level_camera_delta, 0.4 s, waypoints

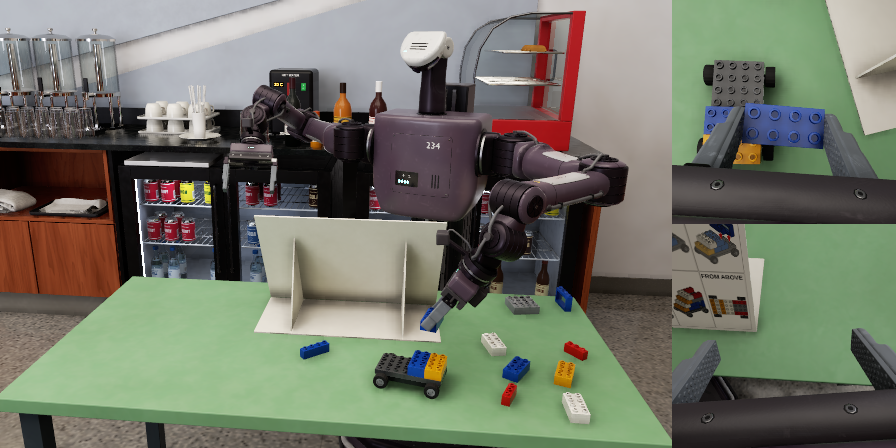R -224 365 1504, -1 75 -66, -100 -4 -3, 110. L 195 512 1057, -52 82 23, 39 -1 92, 63. Base. Camera 633, 0 29 96, 100 -1 0

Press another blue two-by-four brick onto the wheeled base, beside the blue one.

R500500500 L449524470498494500489
